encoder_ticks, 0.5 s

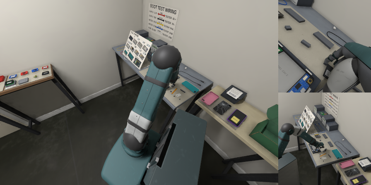R joints 92 30 112 -2 17, 69 -580 900, 18 -9 -98, -26 -96 4, 68, tips 17 -9 124, 15 105 124, 7 43 74. Torso joints 592. Base. Head -59 50. Camera -21 107 1540, 33 -55 -77, -86 -51 0
3089,2385,3324,2021,2245,68,17,-9,124,15,105,124,7,43,74,592,0,0,2048,1373,2617

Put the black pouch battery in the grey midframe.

3083,2386,3305,2037,2262,55,15,-2,124,15,97,125,7,43,74,592,0,0,2048,1374,2618
